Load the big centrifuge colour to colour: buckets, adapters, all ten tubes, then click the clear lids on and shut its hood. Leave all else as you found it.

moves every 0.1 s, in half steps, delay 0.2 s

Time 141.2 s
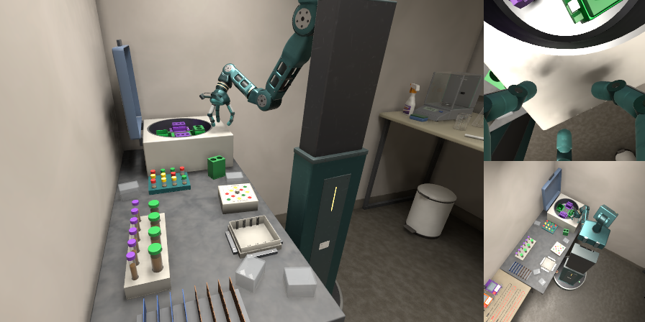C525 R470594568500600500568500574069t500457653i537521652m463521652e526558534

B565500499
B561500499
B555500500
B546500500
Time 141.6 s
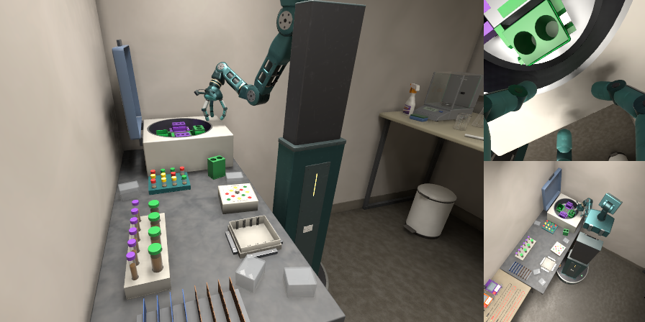C525 R458594596500600499568500574069t500457653i537521652m463521652e513558564

B534500500
B521500500
B508500502
B502500514
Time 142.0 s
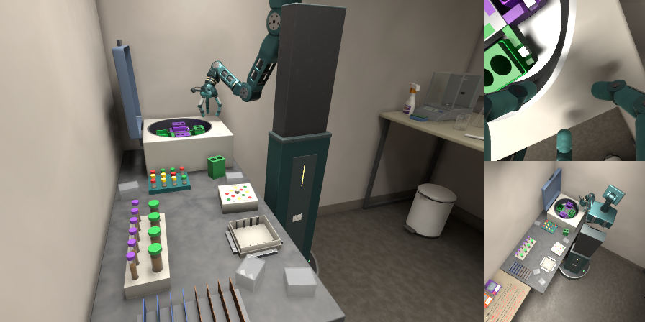C525 R452595610500600499568501573069t500457653i537521652m463521652e508558576

B500500532
R499498496 B501500551
R496502500 B502500562
B503500565
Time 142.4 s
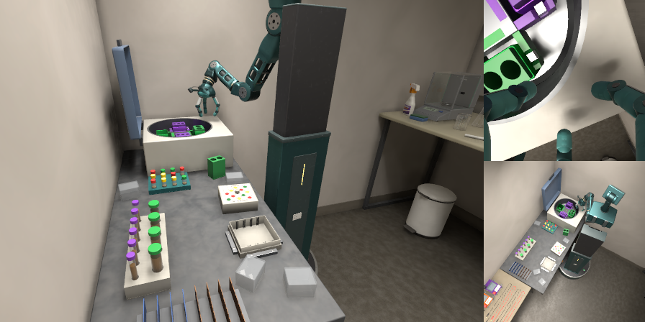C525 R448594605500600500564501577069t500457653i537521652m463521652e505558577

B503500560
B502500547
B501500529
hold
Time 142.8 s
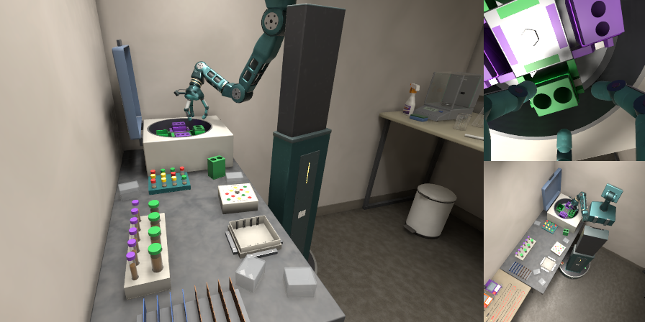C525 R435594588500600499549500587069t500457653i537521652m463521652e497558570

R501500504
hold
hold
R500500500
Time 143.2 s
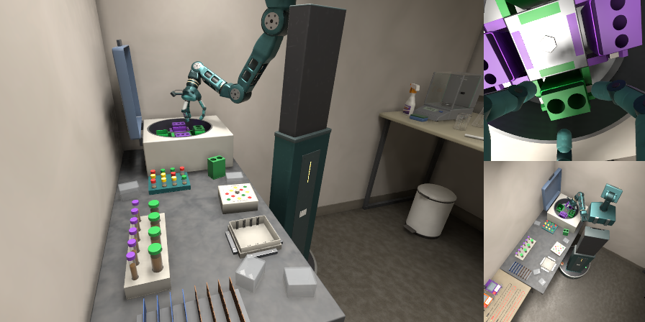C525 R433594584500600500546500589069t500457653i537521652m463521652e495558568

hold
hold
R500488500501502502500
R500476500501504504500
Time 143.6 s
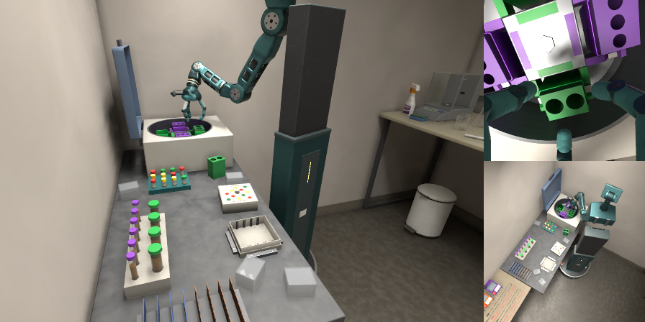C525 R433594585500600500546500589069t500457653i537521652m463521652e495558568

R497464493500506506500
R497462482499508509500
R505472464500504511500
R515488447501498508500
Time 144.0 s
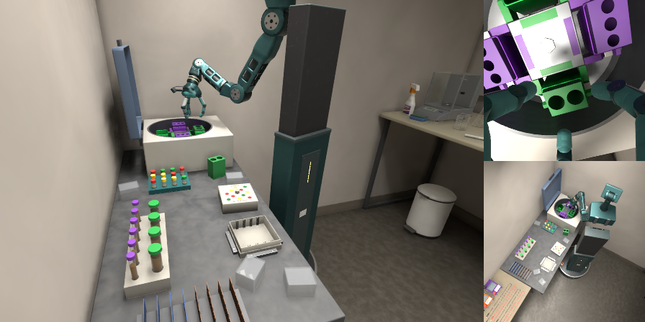C525 R433589584497600500549502587069t500457653i537521652m463521652e495558568

R530502428502490506500
R539510414502484506500
R551520400501478504500
R559524393503474501500
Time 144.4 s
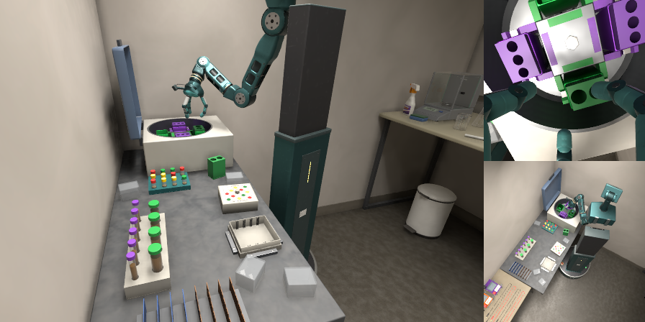C525 R437587572491600501547503588069t500457653i537521652m463521652e500562562

R565524393502470499500
R568524394501468497500
R570526399500466496500
R567530409500464496500
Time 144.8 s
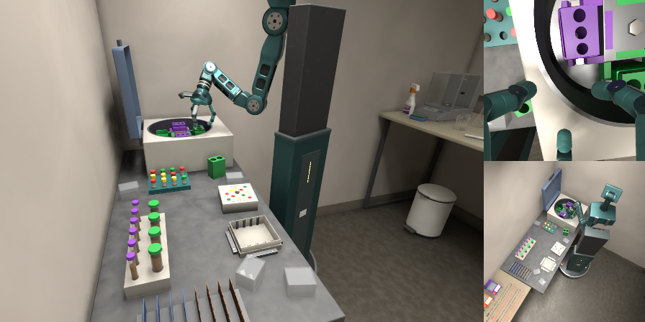C525 R451592547490599501526502597069t500457653i537521652m463521652e517568550

R561534426502466493500
R552540445501468491500
R541552467500472489500
R531562486498476490500
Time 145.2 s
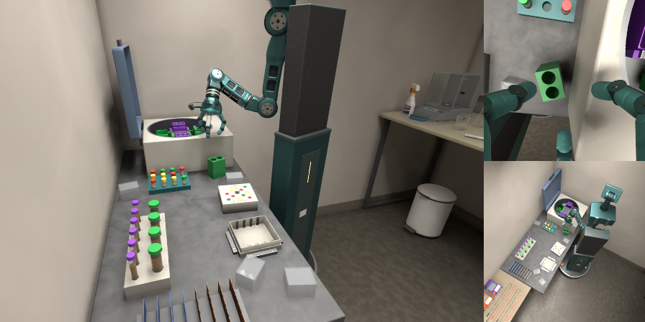C525 R464599532494600501502499600069t500457653i537521652m463521652e528569547

R520564501499484492500
R512562508499490496500
R506552509499494498500
R503544507
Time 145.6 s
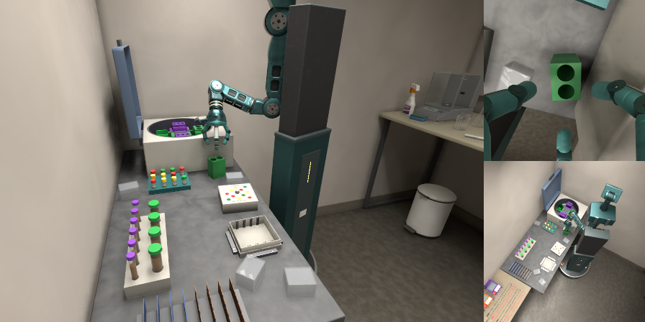C525 R469610530499600500489500599069t500457653i537521652m463521652e531569547

R500534504
R501528502
R500516500
hold
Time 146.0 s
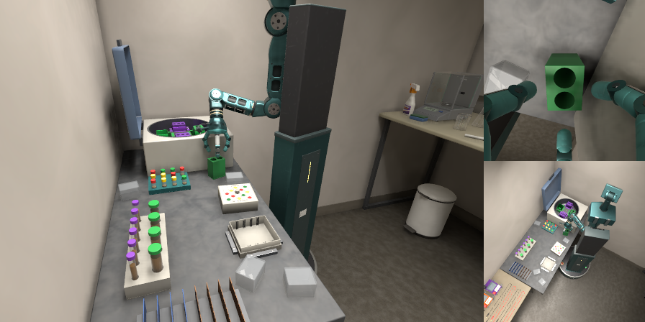C525 R470619531500600500487500599069t500457653i537521652m463521652e533569546

hold
hold
R500506500
R500516500
R500526500
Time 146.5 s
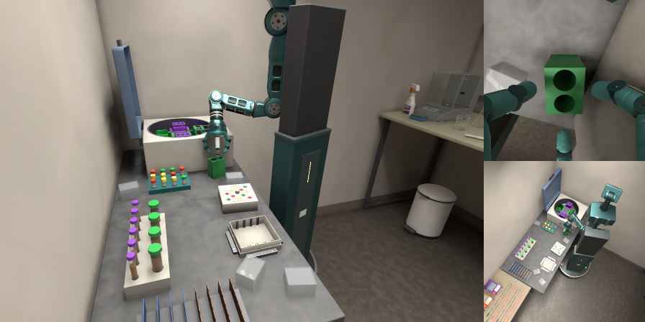C525 R470621531500600500487500599069t500457653i537521652m463521652e533569546

R500530500
R501526502
R501520502t500503500i498499500m502499500
R500512500t500505500i496498500m504498500
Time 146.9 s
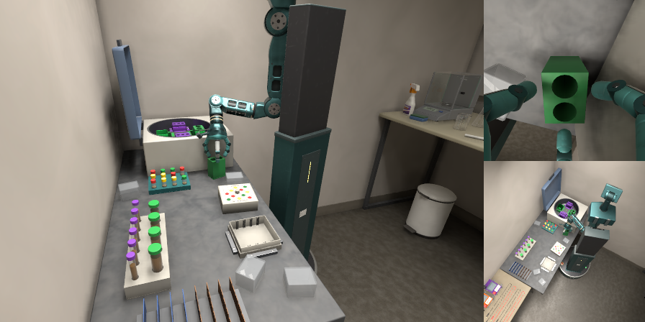C525 R470626531500600500487500599069t500457653i537521652m463521652e533569546

Rt500505500
Rt500506500i496498500m504498500
Rt500505500i496498500m504498500
Rt500501500i500500501m504498500
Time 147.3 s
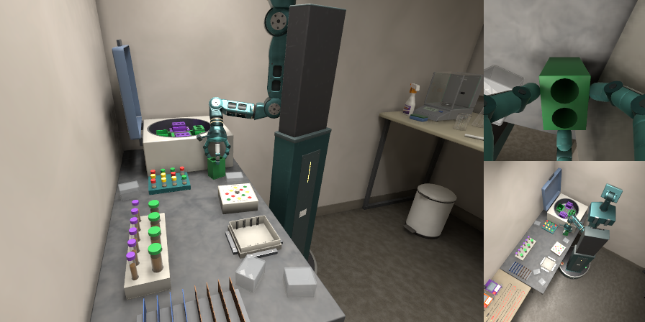C525 R470628531500600500487500599061t500462653i534519652m466519652e534569546

Rt500502499i499499500m501499500
Rt500507498i492495498m507496498
Rt500513497i485491495m513493496
Rt500515495i482489493m516491494
R500498500
R500486500i483490494
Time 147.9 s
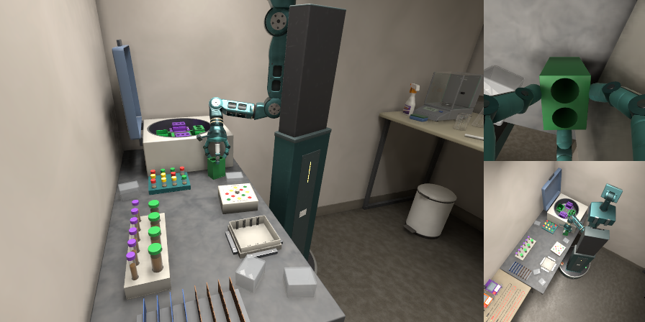C525 R470628531500600500487500599055t500465653i532519653m469518652e534569546

R500474500
R500462500
R501452497500502500500
R502448495500504500500
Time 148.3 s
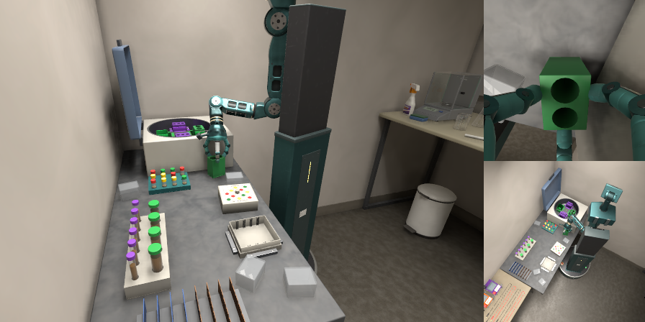C525 R470626531500600500487500599054t500465652i532518652m470517652e534569546

R503444490500508500500
R504432488499514498500
R503416486498522501500
R499396492498534501500
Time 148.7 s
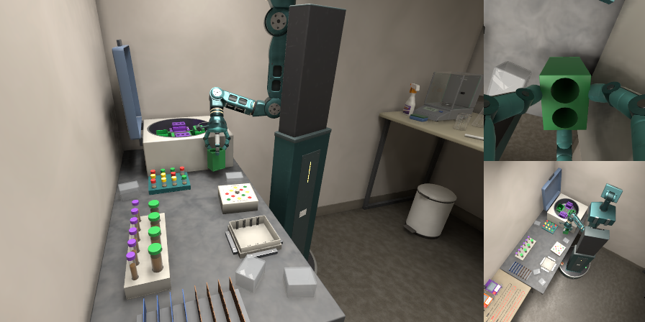C525 R470615530499600500490500600054t500465652i532518652m470517652e534569546

R496384500498546501500
R490386508495556504500
R485402512494558507500
R480426521495554504500
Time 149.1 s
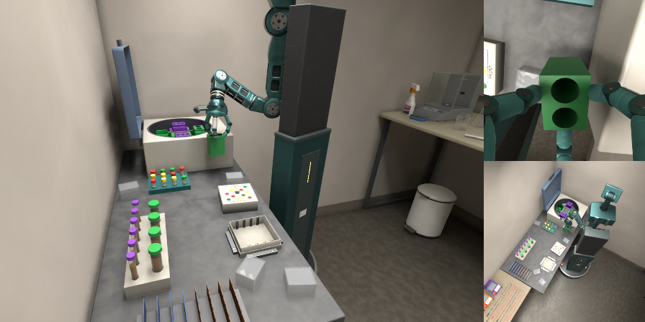C525 R470595529499600499513501599054t500465652i532518652m470517652e531569547

R477448528496550501500
R475468546497550497500
R478482565499552496500
R486492589500558494500t500513496i483489494m515492495
